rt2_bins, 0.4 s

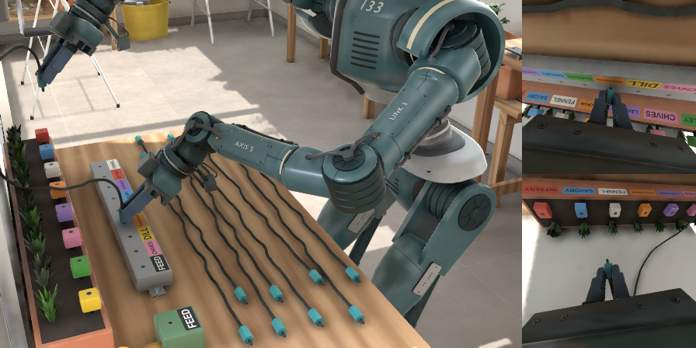R 688 -129 266, 69 19 -70, -27 96 -1, 14. L 594 54 54, 69 -18 -71, 24 97 0, 14. Base. Camera 767 1131 688, -33 -82 -46, -93 37 0

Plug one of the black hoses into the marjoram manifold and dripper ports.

0 128 128 128 128 128 128 254 127 129 111 130 136 129 254 128 128 128
